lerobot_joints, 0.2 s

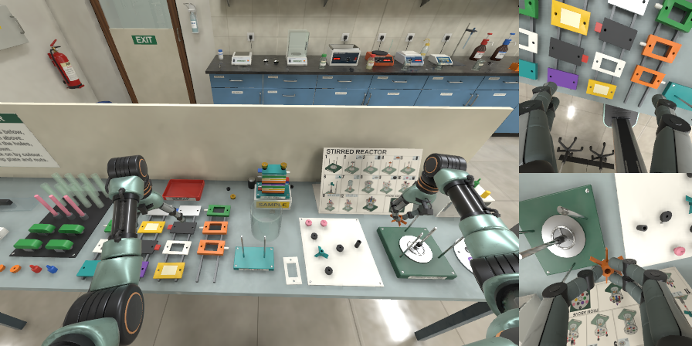R joints 23 51 63 49 -94 -88, 473 -611 171, 2 5 -100, 38 92 5, 7, tips 0 -12 144, 12 12 146, -12 12 146. L joints 39 -2 73 -2 -112 91, 603 217 203, 0 0 -100, 0 -100 0, 126, tips 0 75 145, 12 -74 147, -12 -74 147. Torso joints 813. Base. Head -12 42. Camera 136 -20 795, 72 -16 -67, -21 -98 0
{"right_j1.pos": 23.1, "right_j2.pos": 51.0, "right_j3.pos": 62.6, "right_j4.pos": 48.8, "right_j5.pos": -94.1, "right_j6.pos": -88.1, "right_grip.pos": 6, "right_thumb_x.pos": 0.0, "right_thumb_y.pos": -12.4, "right_thumb_z.pos": 144.5, "right_index_x.pos": 11.5, "right_index_y.pos": 12.1, "right_index_z.pos": 145.8, "right_middle_x.pos": -11.5, "right_middle_y.pos": 12.0, "right_middle_z.pos": 145.8, "left_j1.pos": 39.2, "left_j2.pos": -2.4, "left_j3.pos": 73.1, "left_j4.pos": -1.9, "left_j5.pos": -111.9, "left_j6.pos": 90.8, "left_grip.pos": 100, "left_thumb_x.pos": 0.0, "left_thumb_y.pos": 75.1, "left_thumb_z.pos": 145.4, "left_index_x.pos": 11.5, "left_index_y.pos": -74.1, "left_index_z.pos": 146.5, "left_middle_x.pos": -11.5, "left_middle_y.pos": -74.1, "left_middle_z.pos": 146.5, "t1.pos": 812.9, "forward.pos": 0.0, "left.pos": 0.0, "turn_left.pos": 0.0, "pan.pos": -12.4, "tilt.pos": 42.2}

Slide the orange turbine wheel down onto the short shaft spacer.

{"right_j1.pos": 21.4, "right_j2.pos": 57.8, "right_j3.pos": 61.0, "right_j4.pos": 55.2, "right_j5.pos": -94.7, "right_j6.pos": -95.9, "right_grip.pos": 0, "right_thumb_x.pos": 0.0, "right_thumb_y.pos": -6.5, "right_thumb_z.pos": 142.2, "right_index_x.pos": 11.5, "right_index_y.pos": 7.9, "right_index_z.pos": 144.1, "right_middle_x.pos": -11.5, "right_middle_y.pos": 7.9, "right_middle_z.pos": 144.1, "left_j1.pos": 39.1, "left_j2.pos": -2.4, "left_j3.pos": 73.2, "left_j4.pos": -1.9, "left_j5.pos": -111.9, "left_j6.pos": 90.8, "left_grip.pos": 100, "left_thumb_x.pos": 0.0, "left_thumb_y.pos": 75.2, "left_thumb_z.pos": 145.4, "left_index_x.pos": 11.5, "left_index_y.pos": -74.1, "left_index_z.pos": 146.5, "left_middle_x.pos": -11.5, "left_middle_y.pos": -74.1, "left_middle_z.pos": 146.5, "t1.pos": 812.9, "forward.pos": 0.1, "left.pos": 0.1, "turn_left.pos": 0.0, "pan.pos": -12.4, "tilt.pos": 42.2}
